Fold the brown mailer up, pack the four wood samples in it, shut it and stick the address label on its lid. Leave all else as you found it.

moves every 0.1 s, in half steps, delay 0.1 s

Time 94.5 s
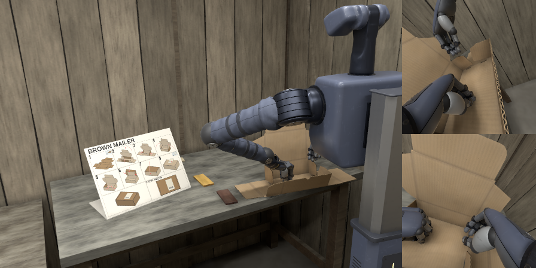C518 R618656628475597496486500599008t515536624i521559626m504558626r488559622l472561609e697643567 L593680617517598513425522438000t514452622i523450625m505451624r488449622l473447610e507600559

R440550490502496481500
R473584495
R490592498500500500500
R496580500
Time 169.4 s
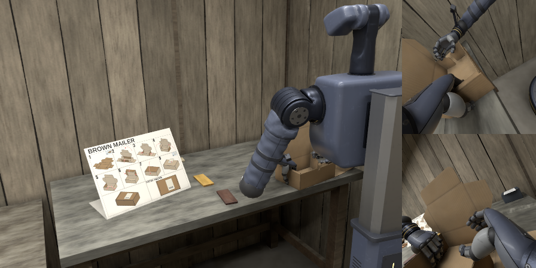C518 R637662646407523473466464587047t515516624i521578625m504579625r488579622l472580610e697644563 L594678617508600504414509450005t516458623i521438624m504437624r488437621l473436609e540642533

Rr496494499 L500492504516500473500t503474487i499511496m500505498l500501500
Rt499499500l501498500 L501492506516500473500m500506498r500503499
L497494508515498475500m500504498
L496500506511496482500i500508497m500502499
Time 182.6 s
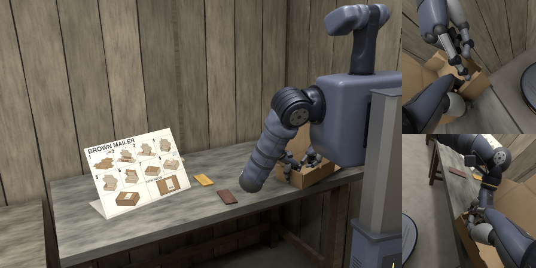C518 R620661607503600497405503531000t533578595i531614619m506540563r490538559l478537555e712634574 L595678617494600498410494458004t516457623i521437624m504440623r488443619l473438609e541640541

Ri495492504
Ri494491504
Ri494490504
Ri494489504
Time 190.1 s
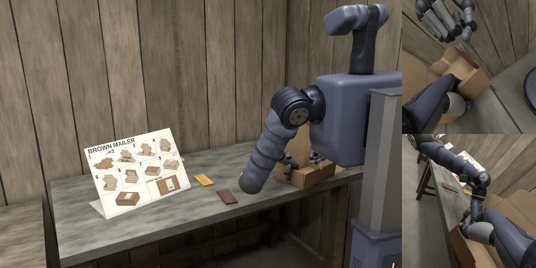C518 R619655605476597507407476528000t535568601i521541566m505540567r490537563l478537558e723631564 L596678617499600500409499458003t516456623i522437624m504439623r488442619l473438609e540640539

R491504495493514490500t499498501r500500498l500500498 Lt499481491m501506497
R485506492490522483500r500500499l500500499
R482506491488524479500l500500499
R482506491486526480500
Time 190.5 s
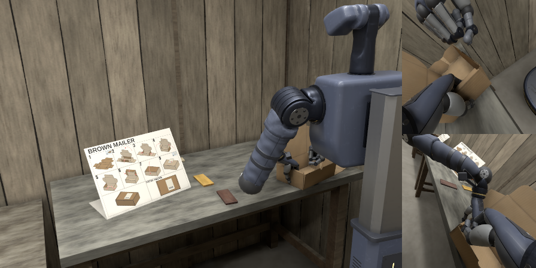C518 R617656604486599503410486540000t535565602i521542564m505541564r490538559l478537555e714637563 L596678617499600500409499458003t516456623i522437624m505439623r488442619l473438609e540640539

R482504491486526480500
R484506490488526479500
R485506492488526479500
R485506492486524480500
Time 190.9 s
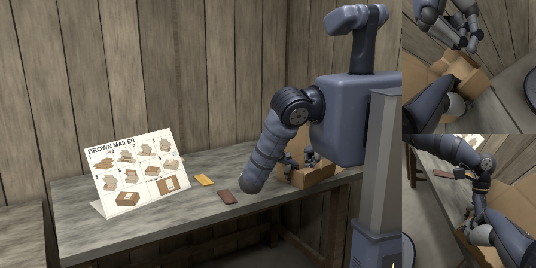C518 R614657601501600494419504558000t535565602i521542564m505541564r490538559l478537554e700642565 L596678617499600500409499458003t516456623i522437624m505439623r488442619l473438609e540640539

R482506491486524480500
R481512491489524481500
R477532498492518484500
R477542502495510489500 Li498519492m500505498
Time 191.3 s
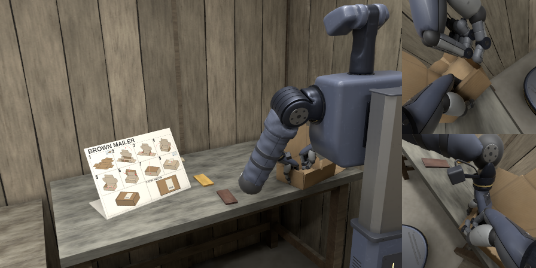C518 R611659599513598484433521571000t535565602i521542564m505541564r490538559l478537554e687644566 L596678617499600500409499458003t516456623i522437624m505439623r488442619l473438609e540640539

R487526501
R496508502500502500500
hold
hold
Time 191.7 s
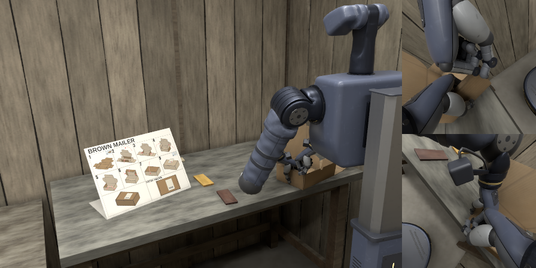C518 R609664599516597482436524573000t535565602i521542564m505541564r490538559l478537554e685645566 L596678617499600500409499458003t516456623i520437624m505439623r488442619l473438609e540640539

R498502501
R499512503
R500518504
R499518503
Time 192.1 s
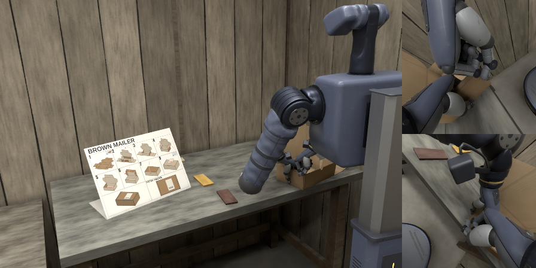C518 R609666599516597482436524573000t535565602i521542564m505541564r490538559l478537554e686645565 L596678617499600500409499458003t516456623i520437624m505439623r488442619l473438609e540640539

R499516503
R503520501m500500501
R502524499
R504530498
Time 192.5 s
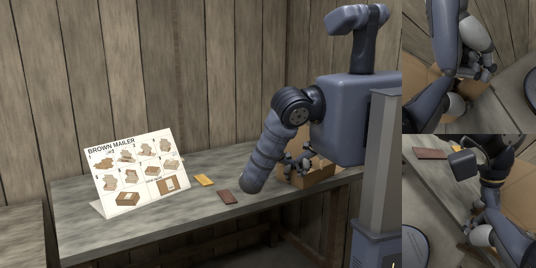C518 R608667600515598484435522573000t535565602i521542564m505539561r490538559l478537554e686645565 L596678617499600500409499458003t515456623i520437624m505439623r488442619l473438609e540640539

R505534497
R507536497
R509538496m500502504
R509540496m500502505
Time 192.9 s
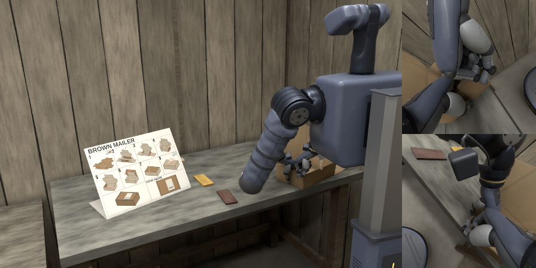C518 R607668600513598486435520574000t535565602i521542564m506538559r490538559l478537554e687645564 L596678617499600500409499458003t515456623i520436624m505439623r488442619l473438609e540640539

R509540496m500503506
R510542493
R510542493m500504507
R511544495m499504508
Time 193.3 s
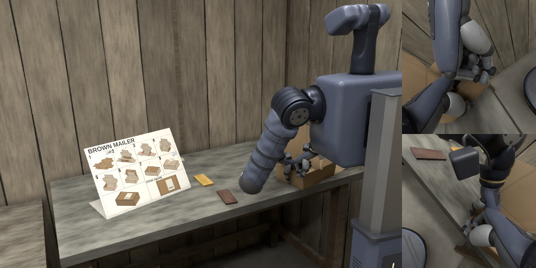C518 R607668600513598487435519574000t535565602i521542564m506538559r490538559l478537554e687645564 L596678617499600500409499458003t515456622i520436624m505439623r488442619l473438609e540640539

Rm499505509
hold
Rm500505509
R508546494m500506510
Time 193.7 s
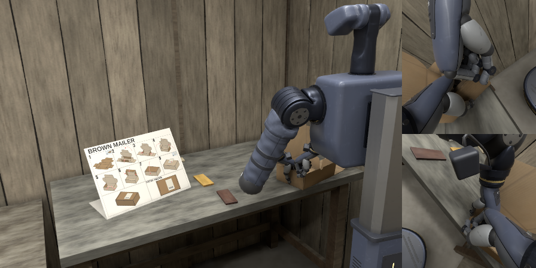C518 R607668600513598487435518574000t535565602i521542564m506538560r490538559l478537554e687645564 L596678617499600500409499458003t515456622i520436624m505439623r488442619l473438609e540640539

hold
Rm499506510
R510546498m499506511
Rm499507511
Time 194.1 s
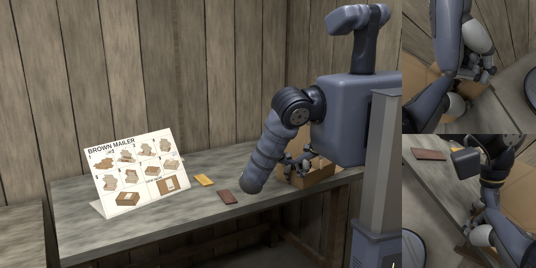C518 R608668600513598487435518574000t535565602i521542564m506539560r490538559l478537554e688645564 L596678617499600500409499458003t515456622i520436624m505439623r488442619l473438609e540640539

hold
Rm499507511 Lt501485494i500515495
Rm499507512 Lt501489496i501512496m500504498r501501500
Rm499507512 Lt501491497i501509497r501500500
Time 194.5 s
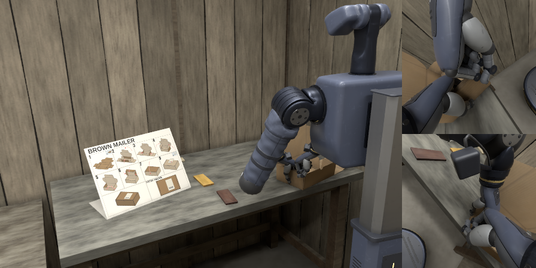C518 R608668600512598488435517574000t535565602i521542564m505539561r490538559l478537554e688645564 L596678617499600500409499458004t515456623i520436625m504438624r488441619l473438609e540640539

Lt500493498i500508498m500503499r500499501
Rm500508512 Lt500495498i500507498m500502499r500499501
hold
Rm500508512 Lt500496498m500502499r500499501
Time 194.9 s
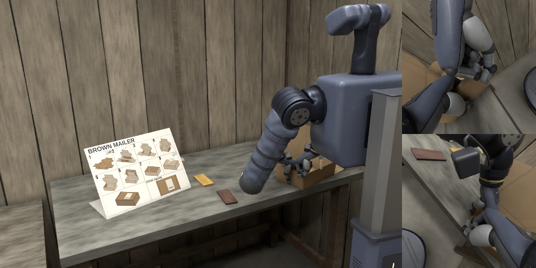C518 R608668600512599488435517574000t535565602i521542564m505540562r490538559l478537554e688645563 L596678617499600500409499458005t515457623i521435625m504438624r488440621l473438609e540640539

Lt500496499
Rm500507512 Lt500497499i500507498m500501500
Li500506498
Rm500507512
hold
Rm500507512
Lt500498500i500504499
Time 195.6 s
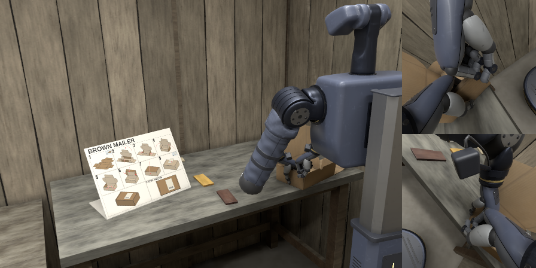C518 R608668599512599488435517574000t535565602i521542564m505540563r490538559l478537554e688645563 L596678617499600500409499458006t515457623i521435625m504437624r488439621l473438609e540640539

L500506504t500499500i500501500m500501500
L500504504t500501500i500499500m500499500r500499500l500499500
L501502506t500502500i500497500m500497500r500497500l500497500
L502502508t500503500i500496500m500496500r500496500l500496500
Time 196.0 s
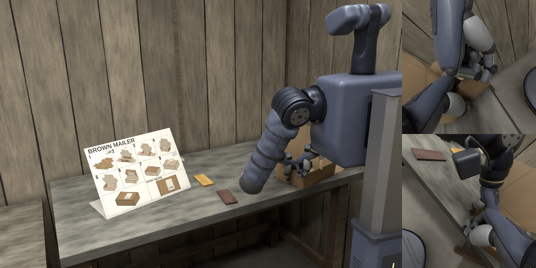C518 R608668599512599488435517574000t535565602i521542564m506540563r490538559l478537554e688645563 L596678616499600500409499458008t515458623i521434625m504437624r488439621l473437609e540640539

L502502508t500507500i500495500m500495500r500495500l500493500
L500502509t500513500i500498500m500497500r500496500
Lt500511501i500501500m500500501
Li500504500
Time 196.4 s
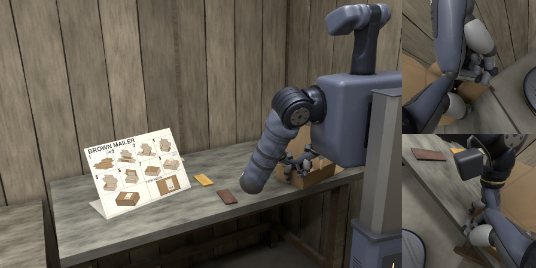C518 R608668599512599488435517574000t535565602i521542564m506540564r490538559l478537554e688645563 L597678617499600500409499458023t515469624i521429625m504432624r488433621l473430609e541640540

Lt500503501m500501501
Rm499507511
hold
Lr499500500
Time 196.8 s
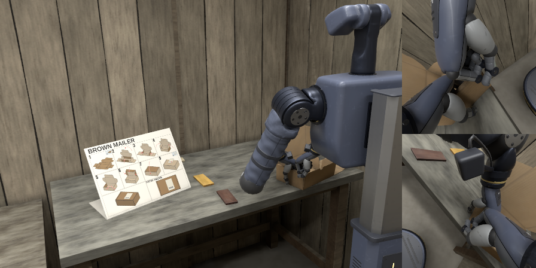C518 R608668599512599488435517574000t535565602i521542564m506540564r490538559l478537554e688645563 L597678617499600500409499458025t515473625i521433625m504433625r488433621l473430609e541640540

hold
hold
Rm499508511 L498506510
L497508512
L495510513
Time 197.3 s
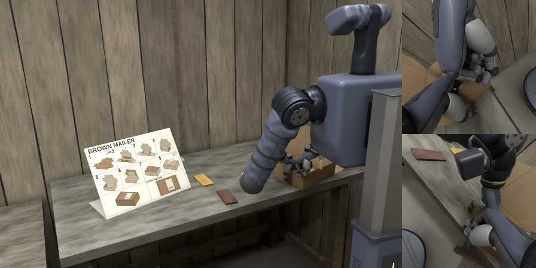C518 R608668599512599488435517574000t535565602i521542564m505540564r490538559l478537554e688645563 L597678617499600500409499458026t515474625i521433625m504433625r487433621l473430609e541640540

Rm500507510
hold
hold
R505546502
R505544502
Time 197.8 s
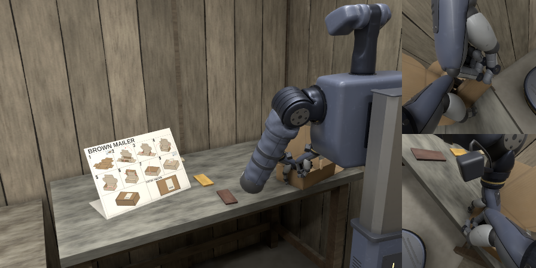C518 R608668599512599488435517574000t535565602i521542564m505541564r490538559l478537554e688645563 L596678618499600500409499458026t515474625i521433625m504433625r487433621l473430609e541640541

R505542502
R504540500m501506510
R504538500
R503536501
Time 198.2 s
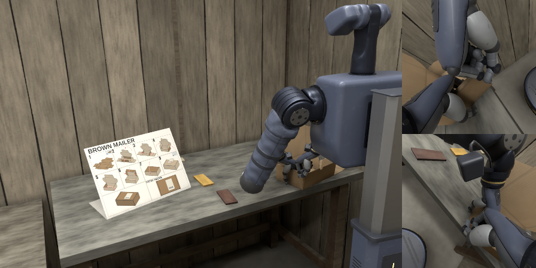C518 R608667599512598487435518574000t535565602i521542564m506541565r490538559l478537554e688645563 L596679618499600500409499458026t515474625i521433625m504433625r487433621l473430609e541640541

R504534503
R505532502
R505530502
R504528505m499505508
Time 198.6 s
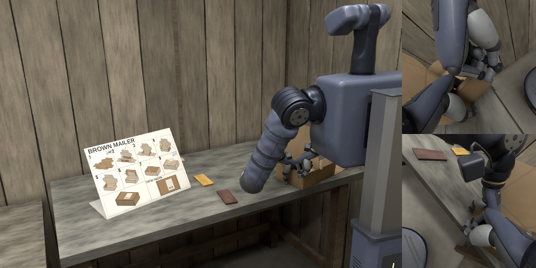C518 R608667599513598487435519574000t535565602i521542564m506542567r490538559l478537554e688645563 L596679618499600500409499458026t515474625i521433625m504433625r487433621l473430609e541640541

R504526505
Rm499505507
R502524504
R502522504m499504506
Rm500503505
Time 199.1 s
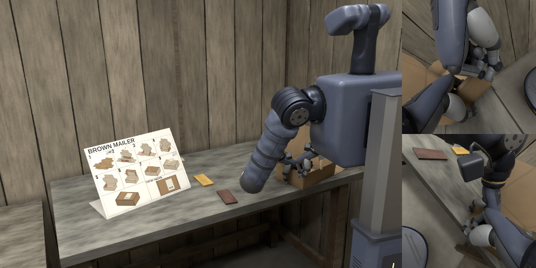C518 R608667599514598486435520574000t535565602i521542564m505542568r490538559l478537554e688645564 L596679618499600500409499458026t515474625i521433625m504433625r487433621l473430609e541640541

Rm500503504
R504522503
Rm500502503
hold
R504520503m500501502
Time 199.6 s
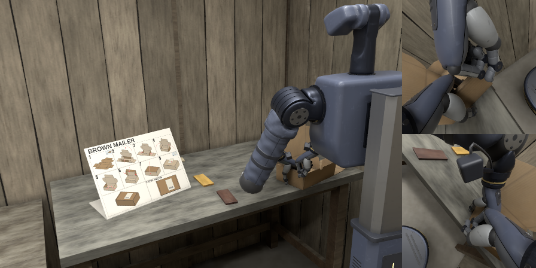C518 R608667599514598485435520573000t535565602i521542564m505542568r490538559l478537554e687645564 L596679618499600500409499458026t515474625i521433625m504433625r487433621l473430609e541640541

hold
R505518502m500501502
Rm501501501
R504516500
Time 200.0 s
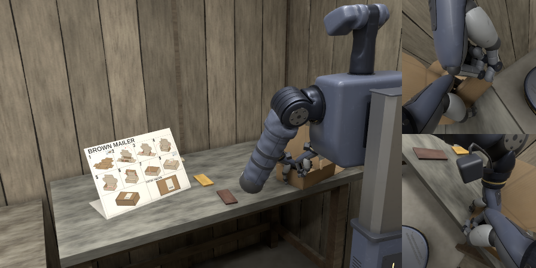C518 R608667599514598485435521573000t535565602i521542564m505542567r490538559l478537554e687645564 L596679618499600499409499458026t515474625i521433625m504433625r487433621l473430609e541640541

R506514499
Rm500500501
R507512501m500500499
hold
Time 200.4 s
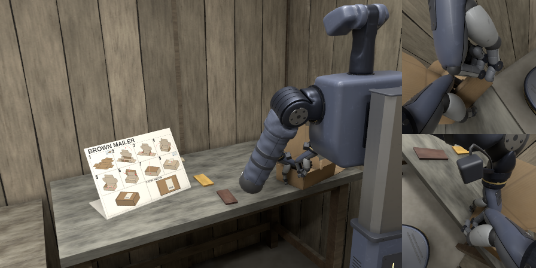C518 R608667599515598484435522573000t535565602i521542564m506542567r490538559l478537554e687645564 L596679618499600499409499458026t515474625i521433625m504433625r487433621l473430609e541640541

R507510501m500500499
Rm500499499
R506508499m500499498
R506506499m500499498
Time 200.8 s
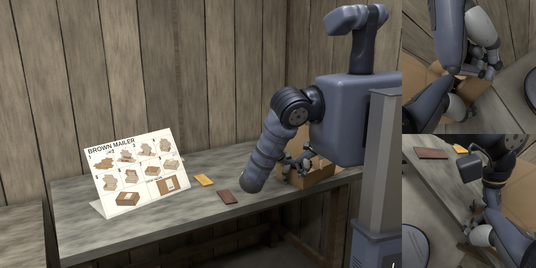C518 R608667599515597483435523573000t535565602i521542564m505541565r490538559l478537554e687645564 L596679618499600499409499458026t515474625i521433625m504433625r487433621l473430609e541640541

R504504498m500499498
hold
hold
R497504504
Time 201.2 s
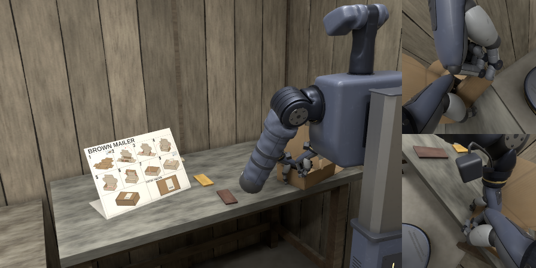C518 R609667599516597482436524573000t535565602i521542564m505540563r490538559l478537554e687645564 L596679619499600499409499458026t515474625i521433625m504433625r487433621l473430609e541640541

R494504507
R496508506
R499514503
R501518502
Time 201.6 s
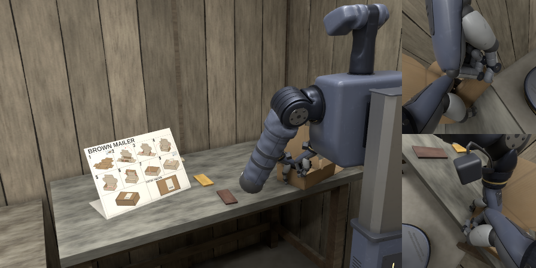C518 R608667600516597483436523573000t535565602i521542564m505539561r490538559l478537554e686645565 L596679618499600499409499458026t515474625i521433625m504433625r487433621l473430609e541640541

R503522501
R504526500
R504530500
R505534497m500502505
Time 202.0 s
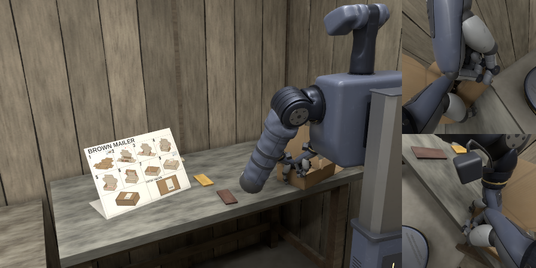C518 R607668600514598484435521573000t535565602i521542564m506538559r490538559l478537554e686645565 L596679618499600500409499458026t515474625i521433625m504433625r487433621l473430609e541640540

R507538497
Rm500503507
Rm500504508
hold
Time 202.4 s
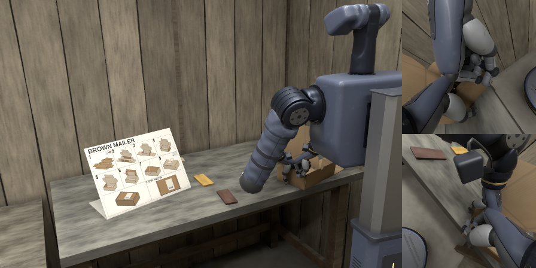C518 R607668600513598486435519574000t535565602i521542564m506537558r490538559l478537554e687645564 L596679618499600500409499458026t515474625i521433625m504433625r487433621l473430609e541640540

Rm499505509
Rm499505510
Rm499506510
R508538498m499506510
hold
